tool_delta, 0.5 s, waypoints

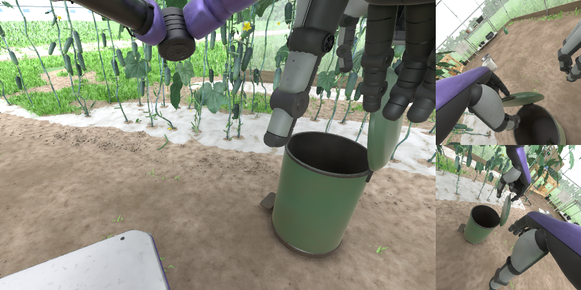R 157 107 268, 0 100 0, 88 0 48, 168, tips 26 -19 216, 37 182 218, 7 183 219, -22 184 213, -49 181 180. L 350 89 512, 3 100 1, -93 2 37, 52, tips 26 -28 217, 26 -136 219, 11 -76 130, -17 -71 116, -37 -69 104. Camera 688, 0 51 86, 100 0 0

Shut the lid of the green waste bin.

R500500500500500500500t500500500i500500500m500500500r500500500l500500500 L474566444497501500499t501500500i501500501m500500499r500500500l500500499
